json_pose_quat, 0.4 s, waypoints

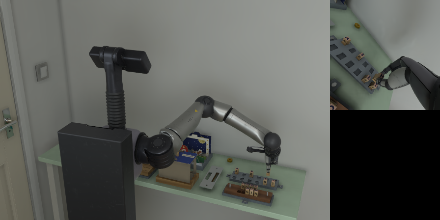R 408 -529 89, 0 0 -100, 100 -8 0, 4, tips 12 26 105, 13 49 105, 5 37 56, -8 34 50. Base. Camera -1073 -601 917, 87 32 -36, 34 -94 -1
{"arm": {"position": [0.408, -0.529, 0.089], "rotation": [0.000, 0.734, 0.679, 0.000], "gripper": 0.004, "thumb": [0.012, 0.026, 0.105], "index": [0.013, 0.049, 0.105], "middle": [0.005, 0.037, 0.056], "ring": [-0.008, 0.034, 0.050]}, "base": [0.000, 0.000, 0.000]}

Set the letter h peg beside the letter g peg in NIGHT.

{"arm": {"position": [0.316, -0.460, 0.091], "rotation": [-0.003, 0.733, 0.680, 0.001], "gripper": 0.000, "thumb": [0.014, 0.034, 0.102], "index": [0.014, 0.042, 0.103], "middle": [0.005, 0.037, 0.054], "ring": [-0.008, 0.036, 0.048]}}
